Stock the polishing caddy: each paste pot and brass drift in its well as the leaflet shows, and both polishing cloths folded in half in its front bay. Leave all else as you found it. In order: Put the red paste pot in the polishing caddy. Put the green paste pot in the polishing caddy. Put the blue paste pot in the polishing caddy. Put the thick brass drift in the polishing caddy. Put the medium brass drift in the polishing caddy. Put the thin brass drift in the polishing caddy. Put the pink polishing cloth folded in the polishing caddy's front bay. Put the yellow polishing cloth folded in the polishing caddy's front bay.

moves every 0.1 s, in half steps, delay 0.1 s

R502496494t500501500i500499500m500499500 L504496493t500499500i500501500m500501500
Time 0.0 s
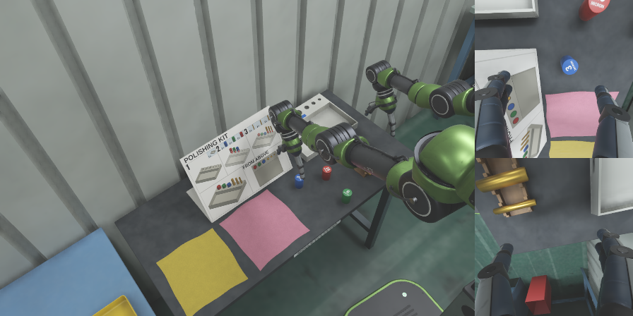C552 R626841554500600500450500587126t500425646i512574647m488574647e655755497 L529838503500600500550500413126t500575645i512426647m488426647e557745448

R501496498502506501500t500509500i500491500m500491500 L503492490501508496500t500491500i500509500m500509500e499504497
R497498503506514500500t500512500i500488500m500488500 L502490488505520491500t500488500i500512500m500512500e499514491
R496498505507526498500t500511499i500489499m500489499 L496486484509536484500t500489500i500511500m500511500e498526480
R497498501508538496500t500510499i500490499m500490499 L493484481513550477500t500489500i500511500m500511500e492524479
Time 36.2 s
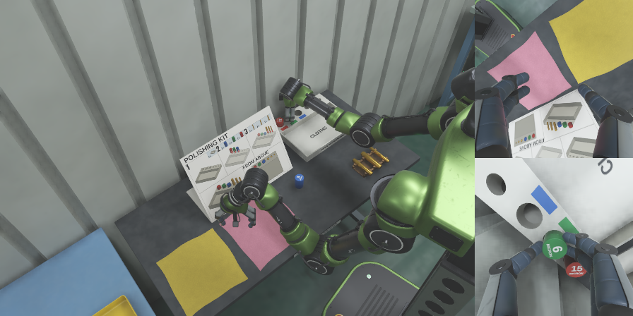C552 R532855584498600499499499400027t500477644i512521646m488521646e599803510 L477819429500600500400500501075t500547646i512454647m488454647e547826399

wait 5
Rt500512497i500490497m500488496
Rt500503499i500497499m500497499
Rt500499500i500501500m500501500
Rt500498500i500502500m500502500
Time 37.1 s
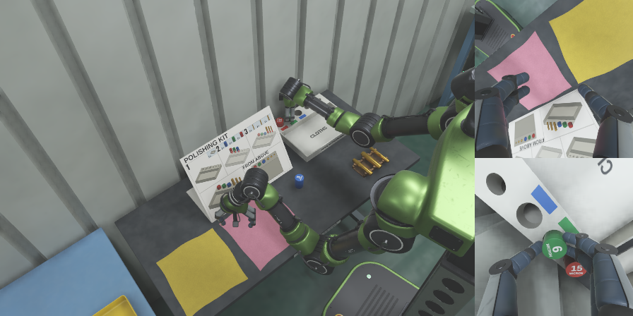C552 R532855584498600499500499400029t500476645i512522646m488522646e599803510 L477819429500600500400500501075t500547646i512454647m488454647e547826399

Rt500497500i500503500m500503500
Rt500495500i500506500m500507500
Rt500490500i500511500m500511500
Rt500492500
Rt500495501
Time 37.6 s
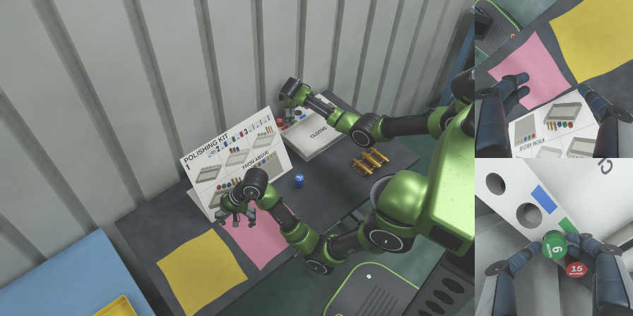C552 R532855584498600499500499400042t500470645i512529646m488529647e599803510 L477819429500600500400500501075t500547646i512454647m488454647e547826399

hold
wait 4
R503492500
R503472500
R504448495500498500500
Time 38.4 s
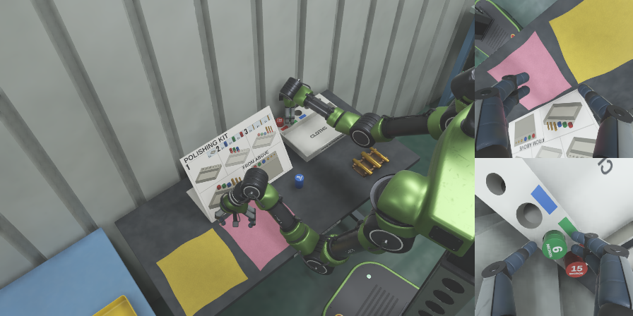C552 R532855584498600499500499400053t500465646i512535646m488535647e599803510 L477819429500600500400500501075t500547646i512454647m488454647e547826399

R504418481500496500500
R503400460500492500500
R505400426500488500500
R507412398498486499500
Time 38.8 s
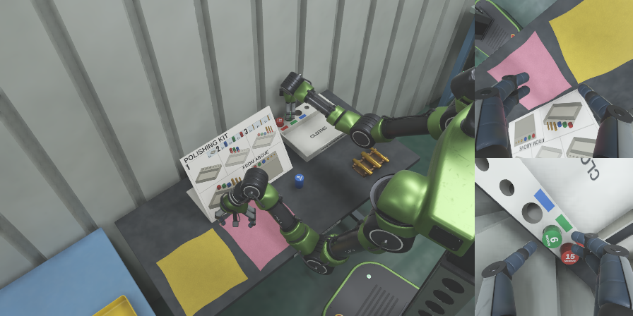C552 R532847583498600500501500400053t500465646i512535646m488535647e599803509 L477819429500600500400500501075t500547646i512454647m488454647e547826399

R509432374498484499500
R509448362498484499500
R511462356500484497500
R511470353500486497500
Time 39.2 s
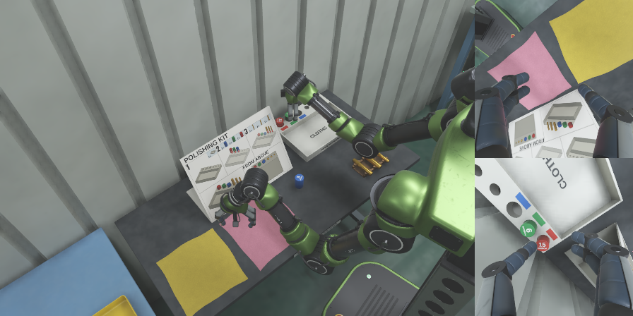C552 R533833568498600500508500400053t500465646i512535646m488535647e601810501 L477819429500600500400500501075t500547646i512454647m488454647e547826399

R510476350500486497500
R510482350498486499500
R511488348498486499500
R511492348498486499500
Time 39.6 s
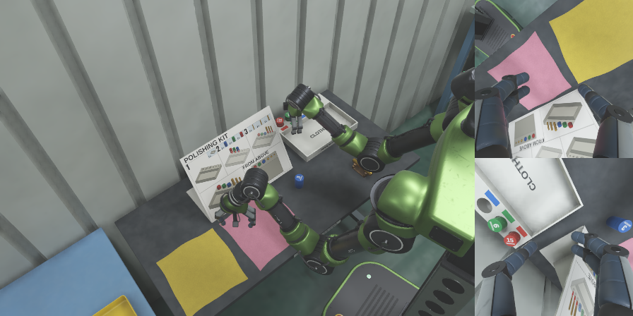C552 R534828542499600500517500401053t500465646i512535646m488535647e604816490 L477819429500600500400500501075t500547646i512454647m488454647e547826399

R511498348498486499500
R510506350500484497500
R510520353500484497500
R510536363500484497500
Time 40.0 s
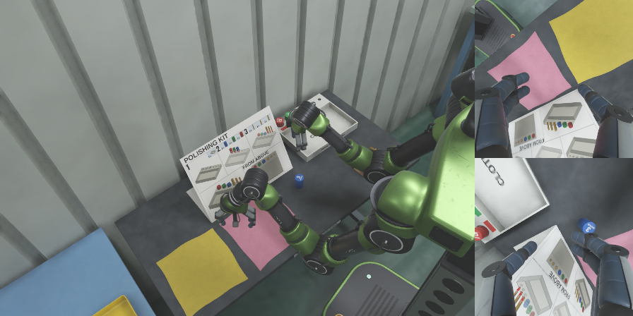C552 R536828519499600500524500403053t500465646i512535646m488535647e608821479 L477819429500600500400500501075t500547646i512454647m488454647e547826399

R508562386498484499500
R507582418498486499500
R504588451
R505576476
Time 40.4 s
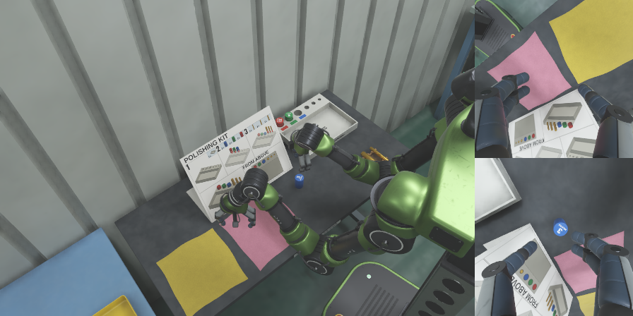C552 R536836500500600500532500405053t500465646i512535646m488535647e614826471 L477819429500600500400500501075t500547646i512454647m488454647e547826399

R504550491
hold
hold
hold
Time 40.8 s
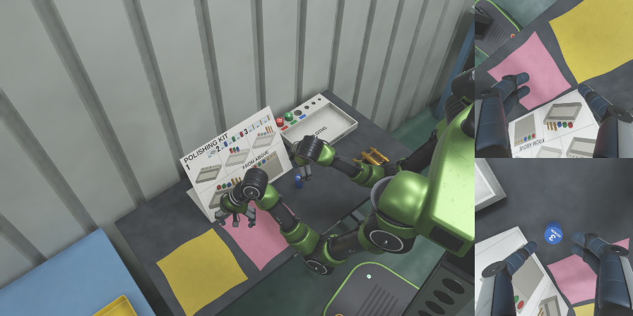C552 R537845497501600500534500406053t500465646i512535646m488535647e619828469 L477819429500600500400500501075t500547646i512454647m488454647e547826399

hold
R502514501
R502530504
R502542504
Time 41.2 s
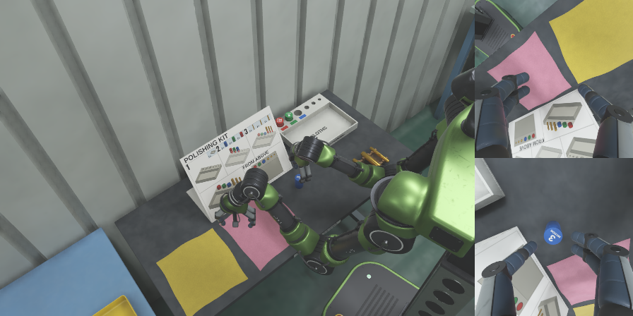C552 R537846497500600500534500406053t500465646i512535646m488535647e619828469 L477819429500600500400500501075t500547646i512454647m488454647e547826399

R503546502502500501500
R503544502
R504540501
R503526500
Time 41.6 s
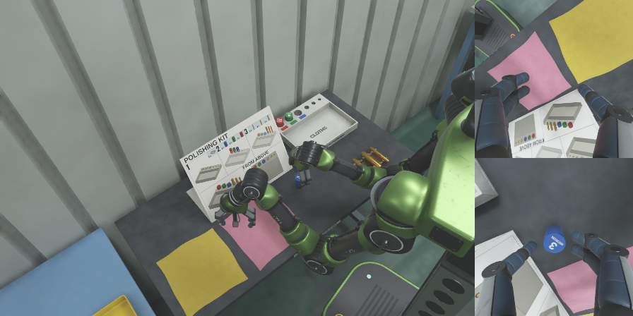C552 R537854498500600500534500406053t500465646i512535646m488535647e622829469 L477819429500600500400500501075t500547646i512454647m488454647e547826399

R503514500
hold
hold
hold
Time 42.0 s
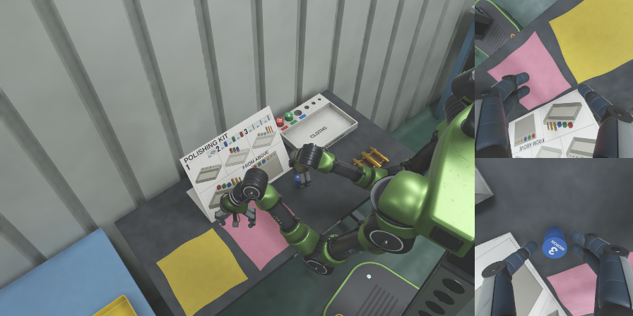C552 R537856498500600500534500406053t500465646i512535646m488535647e623830468 L477819429500600500400500501075t500547646i512454647m488454647e547826399

hold
Rt500505500i500496501m500495500
hold
Rt500505500i500495500m500495500
Rt500506500i500495500m500495500
Rt500506500i500495500m500495500
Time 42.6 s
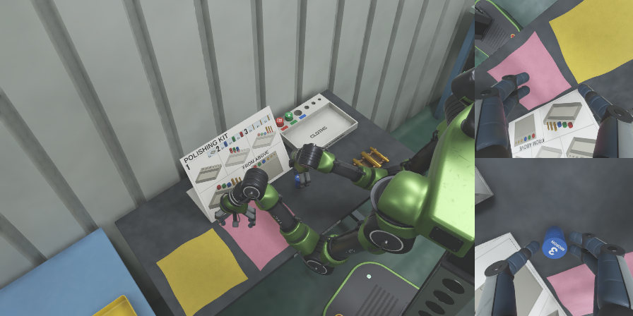C552 R537856498500600500534500406045t500469646i512532647m488531647e623830468 L477819429500600500400500501075t500547646i512454647m488454647e547826399

Rt500506500i500495500m500495500
Rt500506500i500495500m500495500
Rt500506500i500495500m500495500
Rt500501500i500495500m500499500
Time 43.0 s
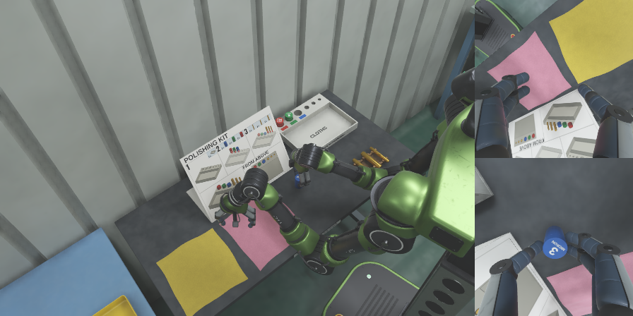C552 R537856498500600500534500406031t500476646i512525647m488525647e623830468 L477819429500600500400500501075t500547646i512454647m488454647e547826399

Rt500505498i500497499m500497499
Rt500513495i500492497m500491497
Rt500521491i500486495m500485495
Rt500522491i500483495m500483495
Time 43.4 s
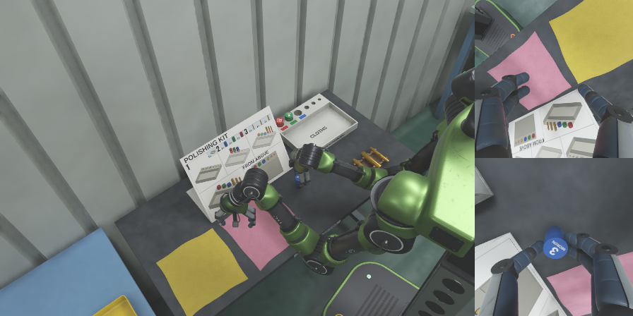C552 R537856498500600500534500406029t500477646i512524647m488524647e623830468 L477819429500600500400500501075t500547646i512454647m488454647e547826399

hold
Rt500520492i500483494m500483494
hold
hold
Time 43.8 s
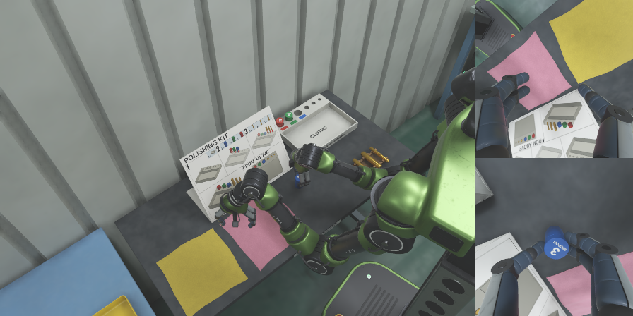C552 R537856498500600500534500406026t500480644i512523646m488523646e623830468 L477819429500600500400500501075t500547646i512454647m488454647e547826399

R503476500
R502450501
R502416514499504502500
R504396531499508502500
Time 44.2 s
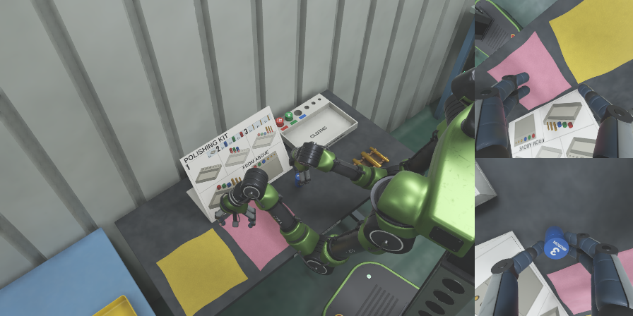C552 R537854498500600500534500406026t500479644i512523646m488523646e623829469 L477819429500600500400500501075t500547646i512454647m488454647e547826399

R506394562497512500500
R509404592498512499500
R510422617498514499500
R512438634498514499500
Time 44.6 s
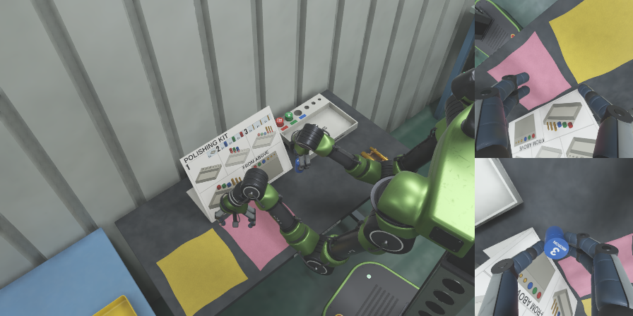C552 R537837507499600499529499404026t500479644i512523646m488523646e616826472 L477819429500600500400500501075t500547646i512454647m488454647e547826399

R513452642498514499500
R513460645500514500500
R513466645500512500500
R514470648500512500500
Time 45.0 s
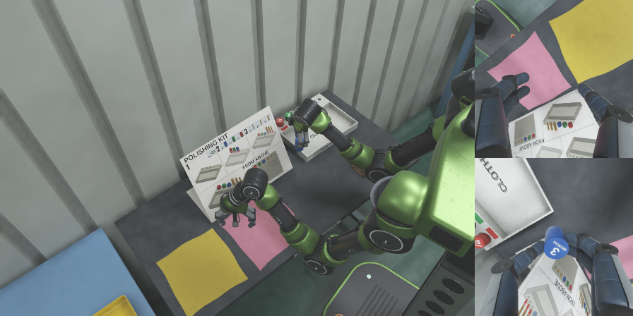C552 R539830529500600498522498402026t500480644i512523646m488523646e609822482 L477819429500600500400500501075t500547646i512454647m488454647e547826399

R514474648500512500500
R514478648500514500500
R514484648499514502500
R514488648499514502500
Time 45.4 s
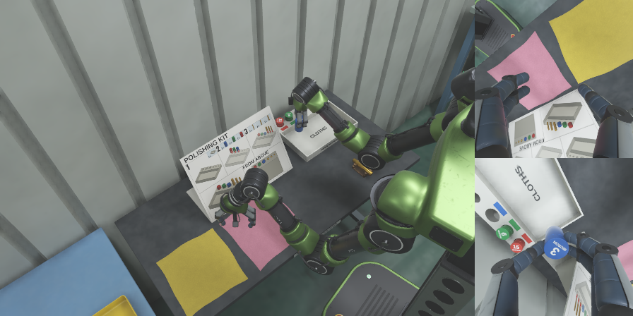C552 R540826552500600497515497401026t500480644i512523646m488523646e605816494 L477819429500600500400500501075t500547646i512454647m488454647e547826399

R514494648499514502500
R514502648500514500500
R512518644500514500500t500519493m500483494
R512538634500516500500
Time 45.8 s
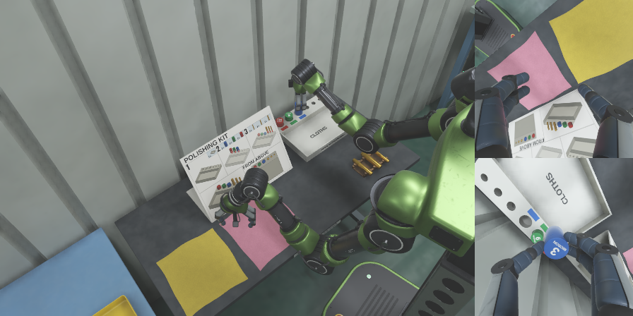C552 R542826575500600496508496400026t500479644i512523646m488523646e602808507 L477819429500600500400500501075t500547646i512454647m488454647e547826399

R510562603500514500500
R508582569502512501500
R505586536
R504578515
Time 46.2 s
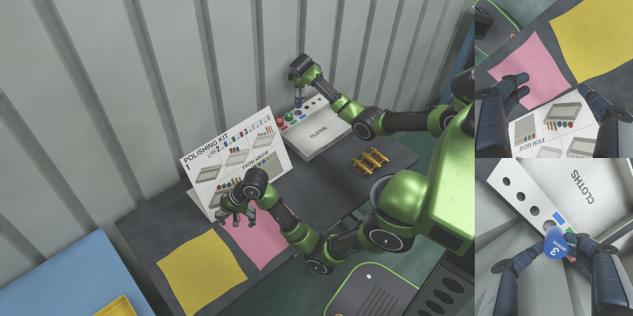C552 R543835591500600495500495400026t500479645i512523646m488523646e602800516 L477819429500600500400500501075t500547646i512454647m488454647e547826399

R502554501
hold
R500510497
hold
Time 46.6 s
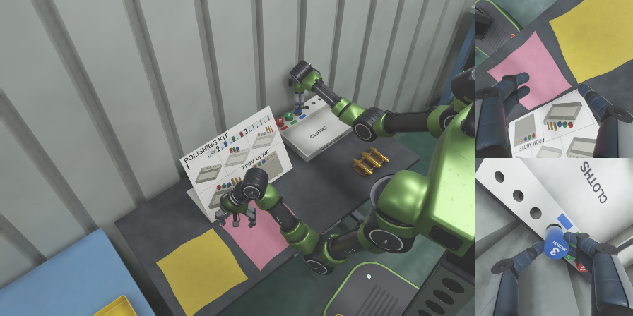C552 R543844592500600496499496400026t500479645i512523646m488523646e603801515 L477819429500600500400500501075t500547646i512454647m488454647e547826399

hold
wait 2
R503502500499500502500
R503504500
R503508500
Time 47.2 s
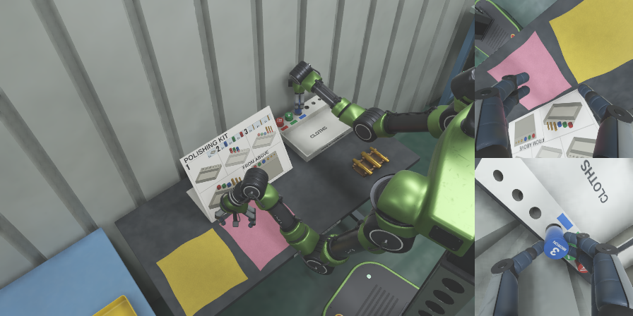C552 R543844592500600496500496400026t500479645i512523646m488523646e603802515 L477819429500600500400500501075t500547646i512454647m488454647e547826399

R504510498
R502512497
R502514497
R501514498
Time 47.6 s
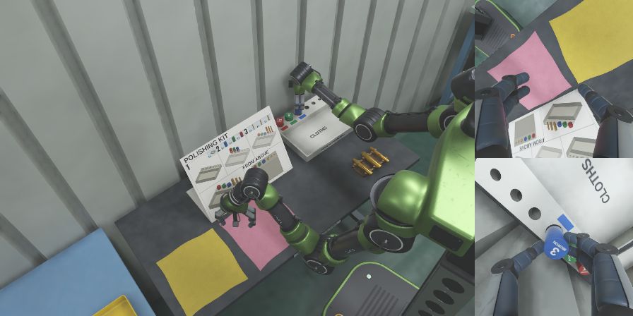C552 R543846592499600495499495400026t500479645i512523646m488523646e603802515 L477819429500600500400500501075t500547646i512454647m488454647e547826399

R501514498
R501514498
R503514500
R503514500
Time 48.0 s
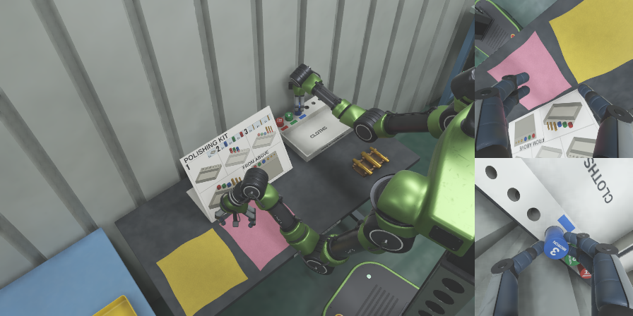C552 R543848592499600495500495400026t500479645i512523646m488523646e603802515 L477819429500600500400500501075t500547646i512454647m488454647e547826399

R503514500
R502514497
R502514497
R502514497
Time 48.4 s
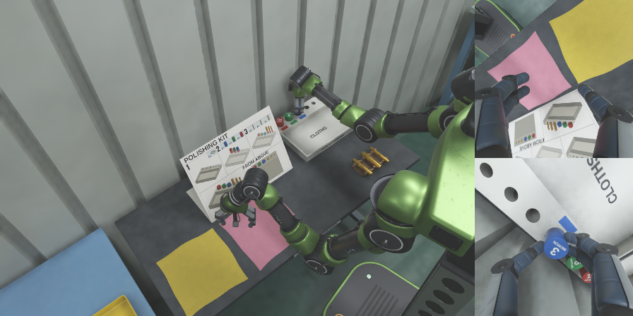C552 R543851592499600495499495400026t500479645i512523646m488523646e604802515 L477819429500600500400500501075t500547646i512454647m488454647e547826399

R501514498
R501514498
R501514498
R501512498
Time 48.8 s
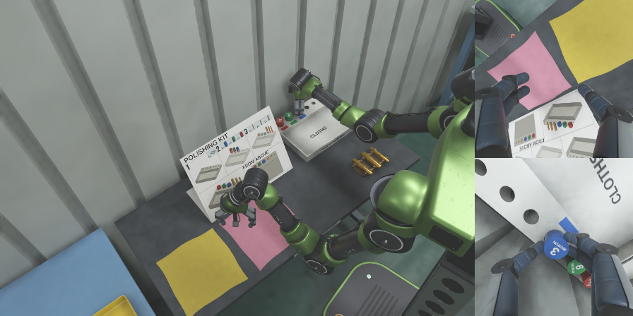C552 R543853592499600495500495400026t500479645i512523646m488523646e604803515 L477819429500600500400500501075t500547646i512454647m488454647e547826399

hold
hold
hold
hold
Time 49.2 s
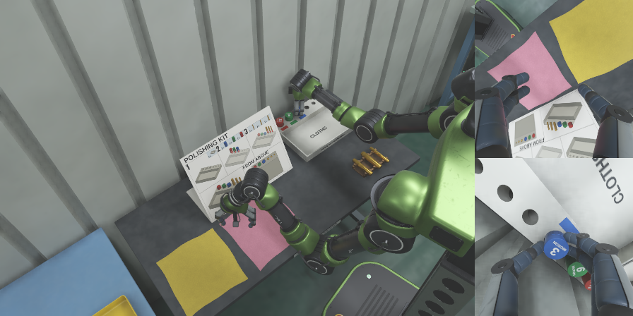C552 R543855592499600496500496400026t500479645i512523646m488523646e604803515 L477819429500600500400500501075t500547646i512454647m488454647e547826399

R501498498
hold
hold
hold
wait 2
